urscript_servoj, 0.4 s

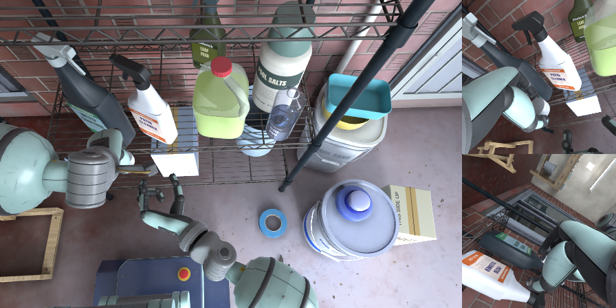R joints 3 50 -44 129 -27 -13 -24, 454 -96 185, 99 14 -10, -14 99 0, 31, tips 15 15 124, 15 78 125, 6 44 74, -10 40 66. L joints 90 11 -100 108 53 -97 115, 493 -32 221, 0 0 -100, -96 -29 0, 13, tips 15 -29 124, 14 -71 125, 6 -45 63, -10 -42 56. Torso joints 242. Camera 261 -227 793, 38 -6 -92, -6 -100 4
servoj([0.0604, 0.8679, -0.7695, 2.2510, -0.4652, -0.2184, -0.4206]) # right
rq_move(173) # right
set_thumb([0.015, 0.015, 0.124]) # right
set_index([0.015, 0.078, 0.125]) # right
set_middle([0.006, 0.044, 0.074]) # right
set_ring([-0.010, 0.040, 0.066]) # right
servoj([1.5739, 0.1905, -1.7384, 1.8812, 0.9236, -1.6873, 2.0053]) # left
rq_move(219) # left
set_thumb([0.015, -0.029, 0.124]) # left
set_index([0.014, -0.071, 0.125]) # left
set_middle([0.006, -0.045, 0.063]) # left
set_ring([-0.010, -0.042, 0.056]) # left
set_torso([0.242])

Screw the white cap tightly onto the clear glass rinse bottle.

servoj([-0.1344, 0.8739, -0.4377, 2.0919, -0.4881, 0.0520, -0.3667]) # right
rq_move(174) # right
set_middle([0.007, 0.044, 0.074]) # right
set_ring([-0.010, 0.040, 0.067]) # right
servoj([1.6068, 0.0613, -1.7496, 1.7207, 1.1227, -1.8623, 2.3625]) # left
rq_move(255) # left
set_thumb([0.017, -0.050, 0.117]) # left
set_index([0.018, -0.051, 0.119]) # left
set_middle([0.006, -0.045, 0.062]) # left
